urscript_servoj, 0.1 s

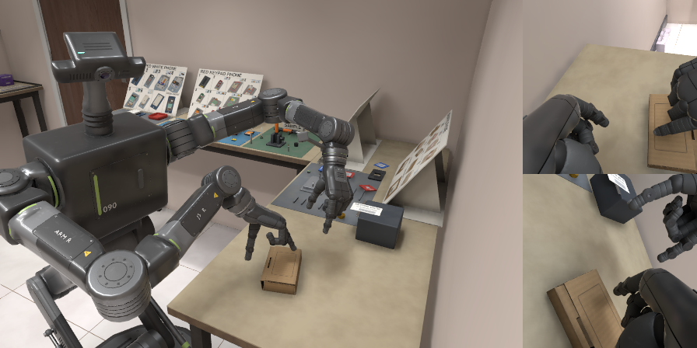R joints 82 -4 -79 101 40 -84 40, 418 185 67, 21 -10 -97, 59 80 5, 72, tips 15 -12 123, 15 105 124, 6 44 75, -10 40 66, -21 39 59. L joints 127 69 -118 97 122 -62 -7, 476 304 133, -28 -20 -94, -82 55 13, 58, tips 15 3 124, 15 -96 126, 6 -44 74, -10 -40 66, -21 -40 60. Torso joints 211. Base. Camera 859 -424 633, -56 71 -43, 79 62 0
servoj([1.4324, -0.0614, -1.3702, 1.7546, 0.7068, -1.4697, 0.7026]) # right
rq_move(64) # right
set_thumb([0.015, -0.012, 0.123]) # right
set_index([0.015, 0.105, 0.124]) # right
set_middle([0.006, 0.044, 0.075]) # right
set_ring([-0.010, 0.040, 0.066]) # right
set_little([-0.021, 0.039, 0.059]) # right
servoj([2.2215, 1.1962, -2.0542, 1.6853, 2.1319, -1.0891, -0.1156]) # left
rq_move(101) # left
set_thumb([0.015, 0.003, 0.124]) # left
set_index([0.015, -0.096, 0.126]) # left
set_middle([0.006, -0.044, 0.074]) # left
set_ring([-0.010, -0.040, 0.066]) # left
set_little([-0.021, -0.040, 0.060]) # left
set_torso([0.211])
set_base([0.000, 0.000, 0.0000])

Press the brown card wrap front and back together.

servoj([1.5099, -0.0921, -1.4243, 1.6431, 0.7823, -1.4642, 0.9953]) # right
servoj([2.2196, 1.1957, -2.0553, 1.6856, 2.1310, -1.0871, -0.1161]) # left
rq_move(102) # left
set_middle([0.006, -0.044, 0.075]) # left
set_torso([0.212])
set_base([0.000, 0.000, 0.0001])
